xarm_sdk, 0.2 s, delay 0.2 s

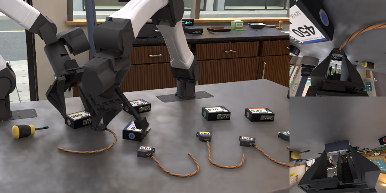R 156 -105 27, 67 24 -70, -32 95 1, 70. L 253 -61 22, -54 -19 -82, 33 -94 1, 30. Camera 1070 -301 385, -87 38 -32, 39 92 3
right.set_servo_cartesian([156.1, -105.1, 27.3, 179.2, 45.7, -161.7])
right.set_gripper_position(791)
left.set_servo_cartesian([252.5, -61.2, 21.5, 179.6, 35.0, 19.1])
left.set_gripper_position(339)

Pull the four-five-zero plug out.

right.set_servo_cartesian([152.3, -105.0, 27.3, 179.2, 45.2, -160.7])
right.set_gripper_position(734)
left.set_servo_cartesian([282.0, -52.5, 26.2, 177.8, 30.8, 20.2])
left.set_gripper_position(284)
